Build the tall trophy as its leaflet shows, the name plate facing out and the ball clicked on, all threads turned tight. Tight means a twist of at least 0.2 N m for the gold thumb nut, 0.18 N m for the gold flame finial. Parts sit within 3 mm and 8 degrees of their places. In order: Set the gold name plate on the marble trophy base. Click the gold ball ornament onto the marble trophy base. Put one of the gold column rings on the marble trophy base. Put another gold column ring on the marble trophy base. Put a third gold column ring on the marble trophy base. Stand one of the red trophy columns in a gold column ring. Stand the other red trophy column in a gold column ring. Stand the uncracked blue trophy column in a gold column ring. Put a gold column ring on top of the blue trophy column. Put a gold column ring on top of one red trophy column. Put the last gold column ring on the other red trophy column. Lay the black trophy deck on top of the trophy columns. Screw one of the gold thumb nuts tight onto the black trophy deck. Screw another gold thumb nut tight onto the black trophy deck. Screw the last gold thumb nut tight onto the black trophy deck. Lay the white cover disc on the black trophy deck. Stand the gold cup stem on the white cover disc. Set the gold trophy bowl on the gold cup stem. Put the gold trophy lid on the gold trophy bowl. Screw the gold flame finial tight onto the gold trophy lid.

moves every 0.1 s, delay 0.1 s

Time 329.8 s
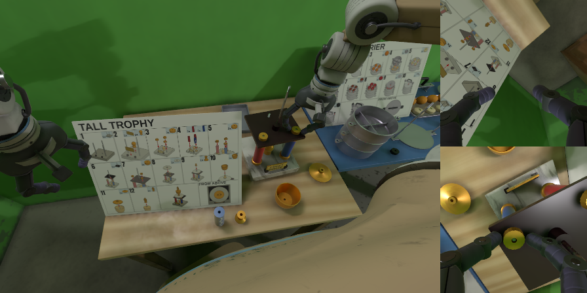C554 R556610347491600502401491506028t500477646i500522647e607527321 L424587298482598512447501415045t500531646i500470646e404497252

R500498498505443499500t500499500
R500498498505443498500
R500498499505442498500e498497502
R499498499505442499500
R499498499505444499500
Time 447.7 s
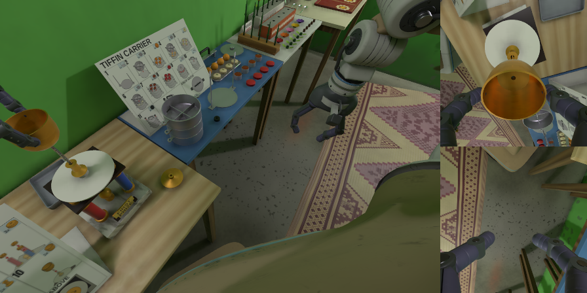C554 R558600334492600502409491540045t500469646i500531647e612524315 L414564310513598511438500579067t500543646i500458646e400492245

hold
L499498498
hold
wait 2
L500509498
L500520499
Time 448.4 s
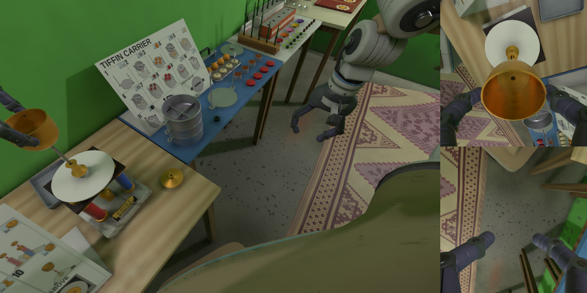C554 R558600334492600502409491540045t500469646i500531647e612524315 L414565310513598511438500579067t500543646i500458646e399493245

L499529499
L499534498
L499531498
L500524498
L500515498
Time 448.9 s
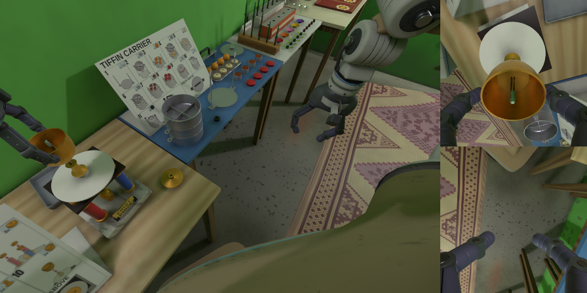C554 R558600334492600502409491540045t500469646i500531647e613524315 L414581310514598511438500579067t500542646i500458646e394501248

L500508499
hold
hold
L499499498500500501500
hold
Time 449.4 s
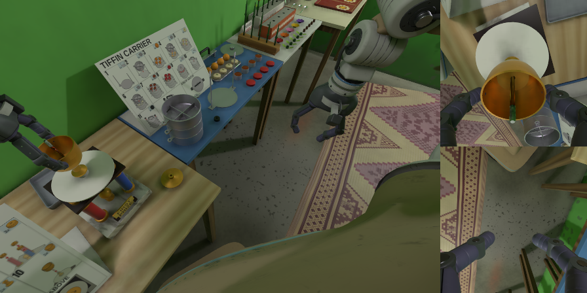C554 R558600334491600502409491540045t500469646i500531647e612524315 L414584310513598511438500579067t500542646i500458646e393502248

Lt500497500i500506500
Lt500499500i500502500
Lt500501500i500499500
Lt500503500i500497500
Lt500505500i500495500
Lt500506500i500494500
Li500496500
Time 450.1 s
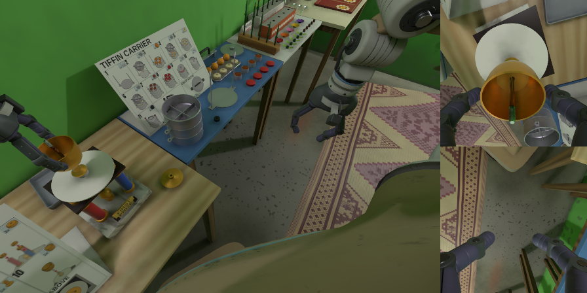C554 R558600334492600502409491540045t500469646i500531647e613524315 L414584310513599511438499579075t500546646i500454646e393502248

hold
hold
L500498498
L500496498
L500490498
L500484498
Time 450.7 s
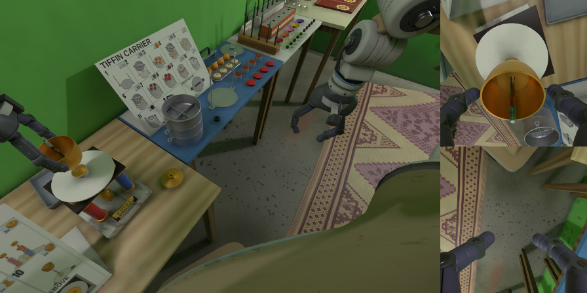C554 R558600334492600502409491540045t500469646i500531647e613524315 L414583310513599511438499579081t500549646i500451646e394501248

L500481499
L500483499
L500489498
hold
hold
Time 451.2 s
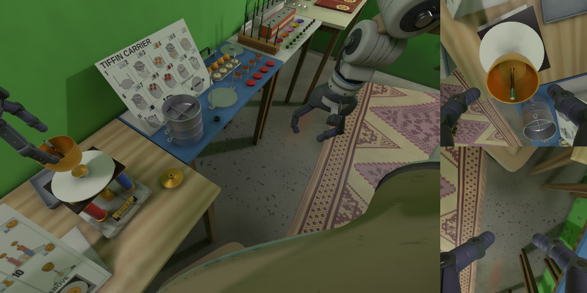C554 R558600334492600502409491540045t500469646i500531647e612524315 L414576310513599511438499579081t500549646i500451646e395498247

hold
L501493499t500487500i500512500
L504488501501499499500
L512493504501497498500i500512500
L521505507502496497500t500489499i500512500
L532516512503494496500t500488500i500512500
